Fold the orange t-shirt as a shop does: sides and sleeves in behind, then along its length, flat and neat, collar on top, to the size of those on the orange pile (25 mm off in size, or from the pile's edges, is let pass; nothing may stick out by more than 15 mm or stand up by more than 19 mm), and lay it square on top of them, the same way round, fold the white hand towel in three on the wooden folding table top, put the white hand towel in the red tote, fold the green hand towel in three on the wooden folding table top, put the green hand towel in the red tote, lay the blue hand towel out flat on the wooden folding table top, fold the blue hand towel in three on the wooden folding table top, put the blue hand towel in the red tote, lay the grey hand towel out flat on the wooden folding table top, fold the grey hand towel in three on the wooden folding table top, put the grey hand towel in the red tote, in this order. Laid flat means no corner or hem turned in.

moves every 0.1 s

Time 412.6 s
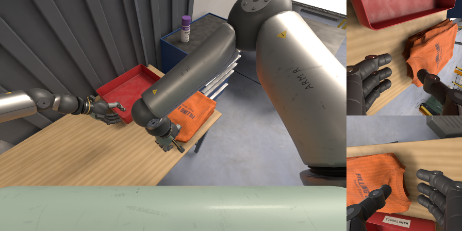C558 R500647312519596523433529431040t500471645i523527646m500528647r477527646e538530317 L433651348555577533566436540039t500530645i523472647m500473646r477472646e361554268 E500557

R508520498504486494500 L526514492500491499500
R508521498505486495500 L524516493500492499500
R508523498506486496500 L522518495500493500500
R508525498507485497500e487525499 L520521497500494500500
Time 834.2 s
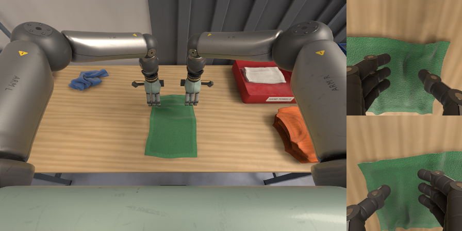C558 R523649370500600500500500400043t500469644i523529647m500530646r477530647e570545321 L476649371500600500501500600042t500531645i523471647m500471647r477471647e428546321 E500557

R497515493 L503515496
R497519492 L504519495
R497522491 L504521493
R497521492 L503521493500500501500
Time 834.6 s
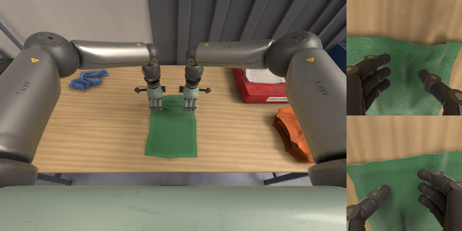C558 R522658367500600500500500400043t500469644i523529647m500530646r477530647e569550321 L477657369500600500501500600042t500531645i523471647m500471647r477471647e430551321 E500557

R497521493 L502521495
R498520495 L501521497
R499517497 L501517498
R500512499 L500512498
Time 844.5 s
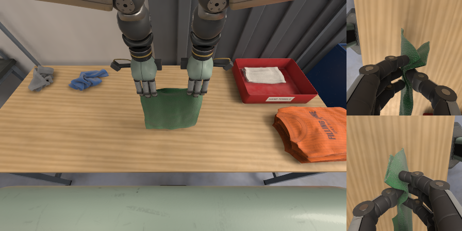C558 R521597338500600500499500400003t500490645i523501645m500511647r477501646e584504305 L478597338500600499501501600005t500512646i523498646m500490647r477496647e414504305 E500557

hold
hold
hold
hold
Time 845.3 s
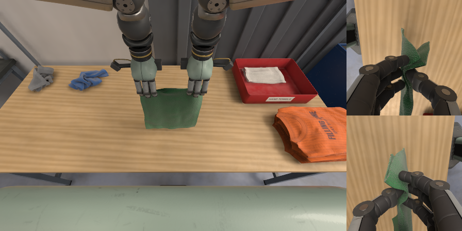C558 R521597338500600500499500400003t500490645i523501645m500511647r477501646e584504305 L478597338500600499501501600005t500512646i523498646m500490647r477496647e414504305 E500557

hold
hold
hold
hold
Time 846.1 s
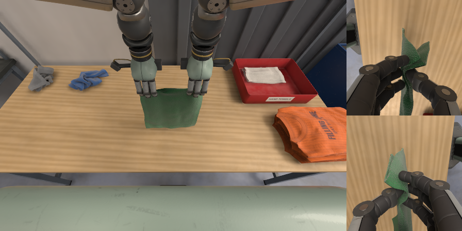C558 R521597338500600500499500400003t500490645i523501645m500511647r477501646e584504305 L478597338500600500501500600005t500512646i523498646m500490647r477496647e414504305 E500557

hold
hold
hold
hold
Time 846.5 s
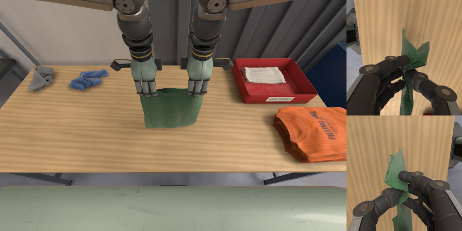C558 R521597338500600500499500400003t500490645i523501645m500511647r477501646e584504305 L478597338500600499501501600005t500512646i523498646m500490647r477496647e414504305 E500557

hold
hold
hold
hold
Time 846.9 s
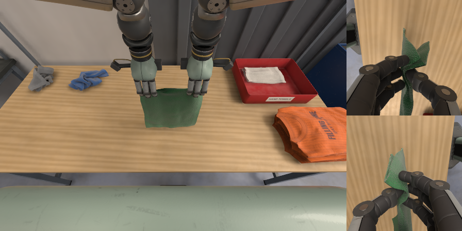C558 R521597338500600500499500400003t500490645i523501645m500511647r477501646e584504305 L478597338500600500501500600005t500512646i523498646m500490647r477496647e414504305 E500557

hold
hold
hold
hold
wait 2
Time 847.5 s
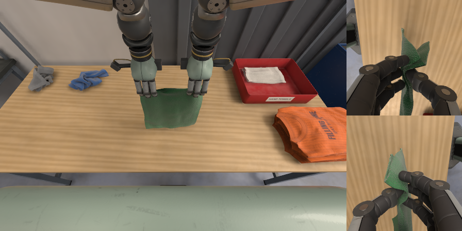C558 R521597338500600500499500400003t500490645i523501645m500511647r477501646e584504305 L478597338500600500501500600005t500512646i523498646m500490647r477496647e414504305 E500557

hold
hold
hold
hold
hold
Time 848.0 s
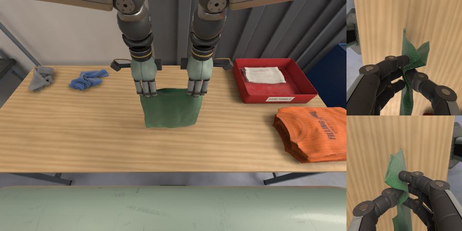C558 R521597338500600500499500400003t500490645i523501645m500511647r477501646e584504305 L478597338500600499501501600005t500512646i523498646m500490647r477496647e414504305 E500557

hold
hold
hold
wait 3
R500505497500499500500 L500505497
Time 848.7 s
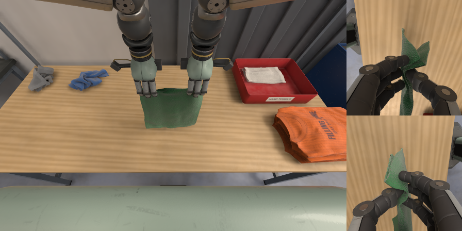C558 R521597338500600500499500400003t500490645i523501645m500511647r477501646e584504305 L478597338500600500501500600005t500512646i523498646m500490647r477496647e414504305 E500557

R500510495 L500510495
R500514493 L500514493
R500515491 L501514491
R500514487 L501513487
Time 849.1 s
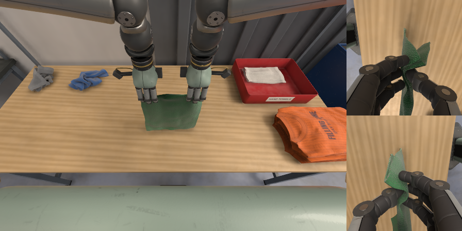C558 R520603336500600500500500400003t500490645i523501645m500511647r477501646e584506306 L478603336500600499501501600005t500512646i523498646m500490647r477496647e414507307 E500557

R500512483499500500500 L500512483499500500500
R500511481498499500500 L500511481498500500500
R500510481498500500500 L500511481498500500500
R501511482498500500500 L500511482498500500500
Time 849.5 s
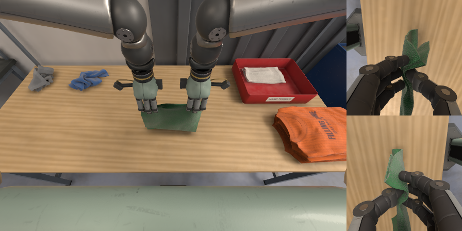C558 R520609327501600497500497400003t500490645i523501645m500511647r477501646e586509308 L478609328500600497501503600005t500512646i523498646m500490647r477496647e413510308 E500557

R501513483498500500500 L500512483498500500500
R500514483498500500500 L500514484498500500500
R500514484498500500500e500507504 L500515483498500500500e500507504
R500514484497500500500e499507504 L500514483498500500500e500507504
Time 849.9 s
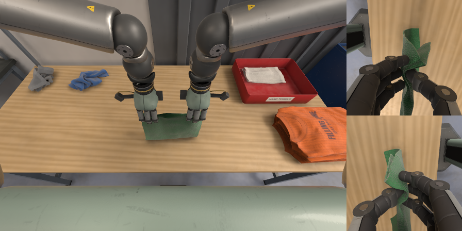C558 R520615321500600494500494400003t500490645i523501645m500511647r477501646e586513309 L478615321500600494501506600004t500512646i523498646m500490647r477496647e412513310 E500557

R500514483e500508504 L499514483498500500500e500509504
R501515483498500500500e500510505 L500515483497500500500e500510504
R501515484498500500500e500511505 L500514484
R500515484498500500500e499510505 L500514484498500500500
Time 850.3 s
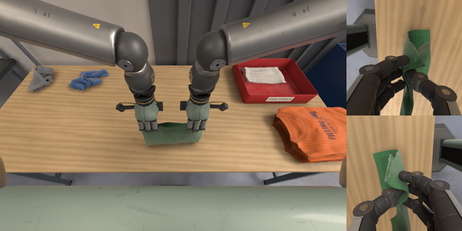C558 R521622314500600491500491400003t500491645i523501645m500511647r477501646e586517311 L478622314500600491501509600004t500512645i523498646m500490647r477496647e412517311 E500557

R500515484498500500500 L500514483498500500500
R500514483498500500500 L500514484498500500500
R500514483498500500500 L500515483498500500500
R501515484498500500500 L499515484498500500500
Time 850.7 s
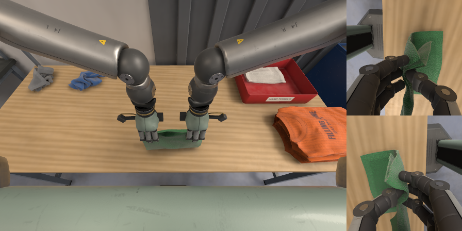C558 R520628307501599487500487401003t500491645i523501645m500511647r477501646e585521313 L478629307500599487501513599004t500512645i523498646m500490647r477496647e413522314 E500557

R501515484498500500500 L499514484498500500500
R500514485497500500500 L500513485497500500500
R500513486497500500500 L500513486497500500500
R500511488498500500500 L500512488498500500500
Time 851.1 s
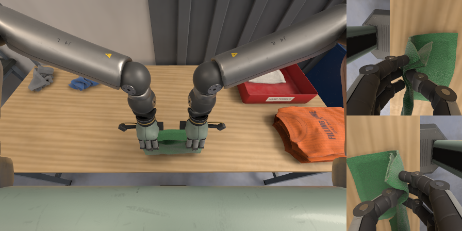C558 R520635301500599484500484401003t500491645i523501645m500511647r477501646e584526315 L478635301499599483501517599004t500512645i523498646m500490647r477496647e414527315 E500557

R501509489498500500500 L500510489498500500500
R501505493
hold
hold
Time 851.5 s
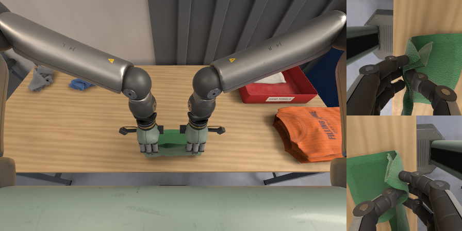C558 R521637299500598482500482402003t500491645i523501645m500511647r477501646e584529316 L478637299499598482501518598004t500512645i523498646m500490647r477496647e415529316 E500557

L499500499
hold
hold
L500499499
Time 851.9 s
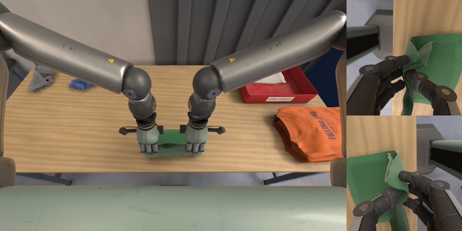C558 R521637299500598482500482402003t500491645i523501645m500511647r477501646e584529316 L478637299499598482501518598004t500512645i523498646m500490647r477496647e415529316 E500557

hold
hold
hold
hold
R500501496499501500500 L500501495499499500500
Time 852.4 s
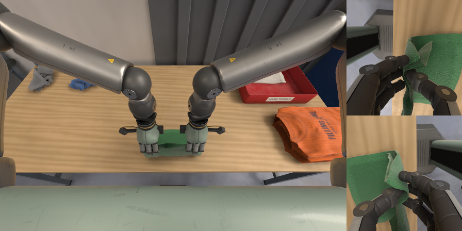C558 R521637299500598482500482402003t500491645i523501645m500511647r477501646e584529316 L478637299500598482501518598004t500512645i523498646m500490647r477496647e415529316 E500557

R499503492498501500500 L500503491498499499500
R499505489497501500500 L499504489497500499500
R500506489496501500500 L499505489496500500500
R500506492496500500500 L500506492496500500500
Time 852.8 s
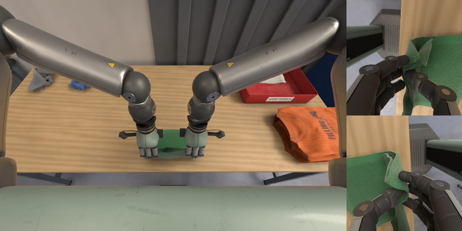C558 R520639295500597477499477403003t500491645i523501645m500512647r477501646e584531317 L478639295500597477500523597004t500511645i523498646m500489647r477496647e414532317 E500557

R500506496497500500500 L500507496497500500500e501504502
R500506501499500500500 L500506502
R500505507502500500500 L500505507502500500500
R501504511503500500500 L500504510503500500500
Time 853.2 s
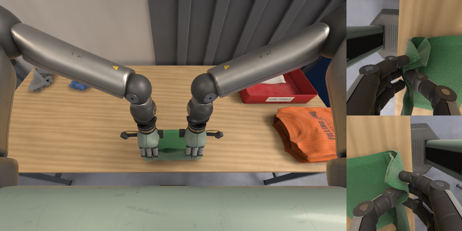C558 R520642297500597477499477403003t500491645i523501645m500512647r477501646e583534317 L478643297500597477501523597004t500511645i523498646m500489648r477496647e415534317 E500557

R501503513 L500503513503500500500
R501503514502500500500e499498500 L500502514
R500503515e497497500 L500503514502500500500
R500504515 L500504514
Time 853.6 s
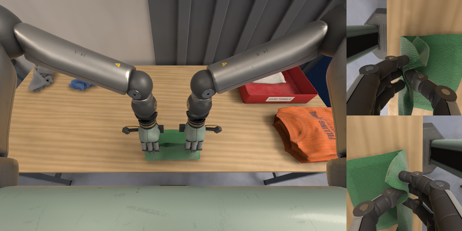C558 R520644303500598479499479402003t500491645i523501645m500512647r477501646e583533317 L478644303500598480500520598004t500511645i523498646m500489647r477496647e415534317 E500557

R500505514 L500505513500500500500
R500506513 L500506512499500500500
R500507513499500500500 L500507511499500500500
R500508512 L500508511499500500500
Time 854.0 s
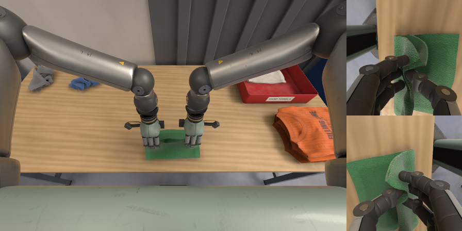C558 R520646309500598478499478402003t500491645i523501645m500512647r477501646e582535318 L478646308500598478501522598004t500511645i523498646m500489648r477496647e416536318 E500557

R500508512499500500500 L500508511499500500500
R501507513 L499508511499500500500
R501507513499500500500 L499508512499499500500
R500508513 L500507512499500500500e507504502
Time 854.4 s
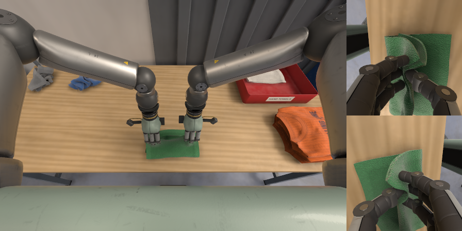C558 R520650316500597476499476403003t500491645i523501645m500512647r477501646e580537318 L478650315500597476500524597004t500511645i523498646m500489648r477496647e417538319 E500557

R500508513499501500500 L500507511499500500500e508503502
R501508513 L500507511499500500500e507504503
R501507513499500500500 L500507511499500500500
R500508513 L500509511
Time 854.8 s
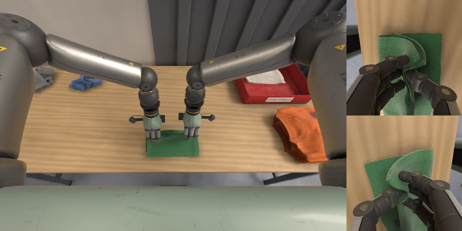C558 R520655322500597474499474403003t500491645i523501645m500512647r477501646e577540319 L478655320500597474500526597004t500511645i523498646m500489648r477496647e420541320 E500557

R500509512499500500500 L500510511499500500500
R500508512498500500500 L500509511498500500500
R501509511497500500500 L499509511498500500500
R501511511498500500500 L500510511498500500500
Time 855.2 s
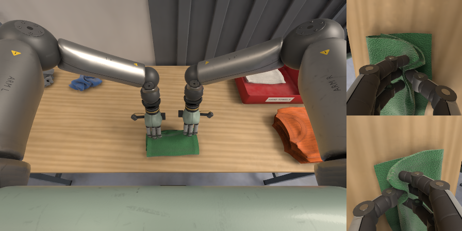C558 R521659326500596471499471404003t500491645i523501645m500512647r477501646e574544320 L478659324500596472501528596004t500511645i523498646m500489648r477496647e423544321 E500557

R500511511498500500500 L500510511497500500500
R500510510497500500500 L499510510497500500500
R500509509497500500500 L500509509497500500500
R501507508 L500508508
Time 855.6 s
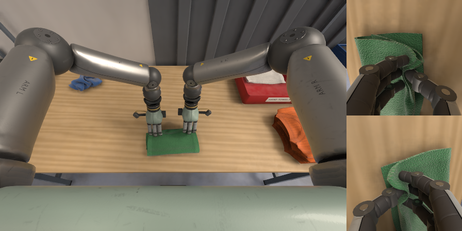C558 R521664332500594466499466406003t500491645i523501645m500512647r477501646e569548321 L478664329500594466501534594004t500511645i523498646m500489648r477496647e428548321 E500557

R501506506499500500500 L500506506499500500500
R501504503e496509501 L500503503
hold
hold
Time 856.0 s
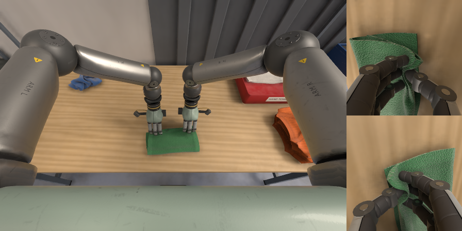C558 R521665333500594466499466406003t500491645i523501645m500512647r477501646e568550321 L478665331500594466501534594004t500511645i523498646m500489648r477496647e429549322 E500557

hold
R498499499 L497500499
R496498499 L496500499
R495498499 L495499499500500501500
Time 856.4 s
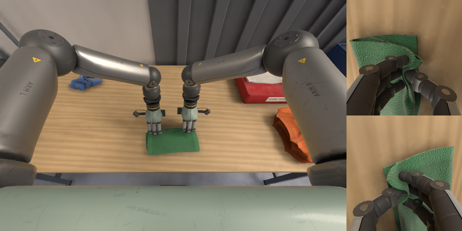C558 R520665333500594466499466406003t500491645i523501645m500512647r477501646e567550321 L477665331500594466501534594004t500511645i523498646m500489648r477496647e429549322 E500557

R495498499 L495499499
hold
hold
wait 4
R500499498
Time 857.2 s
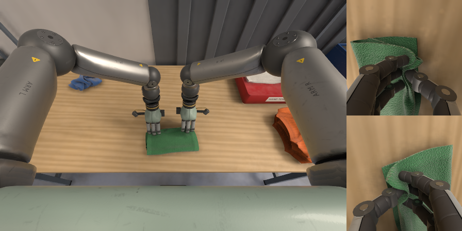C558 R519664333500594466499466406003t500491645i523501645m500512647r477501646e567550321 L476665331499594466500534594004t500511645i523498646m500489648r477496647e429549322 E500557

hold
hold
hold
R500499500501500500500t500508496i500501500m500495497r500500499 L499498500t500492496i500500499m500505497r500502498
R500498502502500500500t500493499i500515502m500507499r500514501 L499497501502500500500t500505499i500486501m500493499r500488500
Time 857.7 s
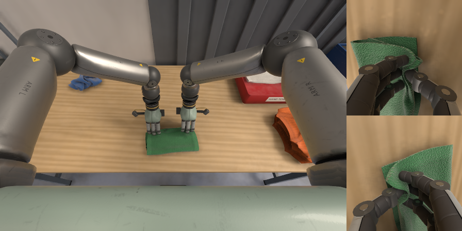C558 R518664333500594467499467406004t500491645i523502645m500512647r477503646e567550321 L476664331499594466500534594005t500511645i523497646m500488647r477495646e428549321 E500557

R501496502503500500500t500477501i500529503m500517500r500527502 L500496501503499499500t500521500i500473501m500480499r500477500
R501495502503500500500t500473501i500531501m500522500r500530501 L500495501503500499500t500526500i500469500m500479499r500472500
R500494502503500500500t500478501i500522500m500518500 L500494502503500500500i500478500m500482500r500478500
R500495503504500500500t500487499r500512499 L500494503504500500500
